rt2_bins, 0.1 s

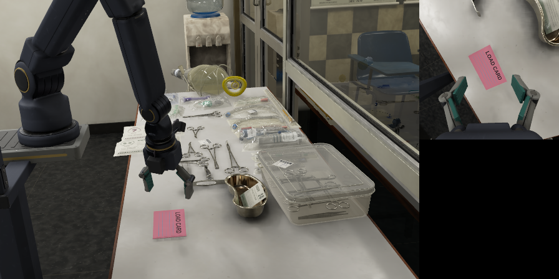R 366 -42 93, 5 27 -96, 91 -40 -6, 87. Camera 392 -1060 601, 7 93 -36, 100 -9 -4

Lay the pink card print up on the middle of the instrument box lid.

0 126 124 112 132 123 150 24
